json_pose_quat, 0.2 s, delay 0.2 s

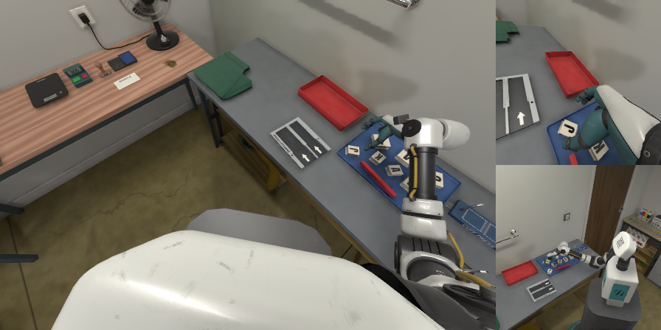R 534 -351 115, 2 35 -94, 100 -6 0, 80, tips 15 -2 124, 24 92 126, 6 96 125, -10 40 66, -22 40 60. Base. Head 10 62. Camera 68 7 683, 44 8 -90, 17 -98 -1
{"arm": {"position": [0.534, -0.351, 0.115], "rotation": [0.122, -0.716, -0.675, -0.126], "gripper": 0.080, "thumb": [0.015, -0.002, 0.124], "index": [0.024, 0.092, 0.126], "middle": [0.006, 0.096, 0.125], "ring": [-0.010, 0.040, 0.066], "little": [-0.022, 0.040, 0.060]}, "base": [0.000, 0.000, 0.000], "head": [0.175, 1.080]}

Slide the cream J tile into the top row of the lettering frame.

{"arm": {"position": [0.531, -0.356, 0.064], "rotation": [0.117, -0.712, -0.681, -0.127], "gripper": 0.057, "thumb": [0.015, 0.011, 0.124], "index": [0.024, 0.085, 0.126], "middle": [0.006, 0.087, 0.125], "ring": [-0.010, 0.040, 0.067], "little": [-0.021, 0.040, 0.060]}}
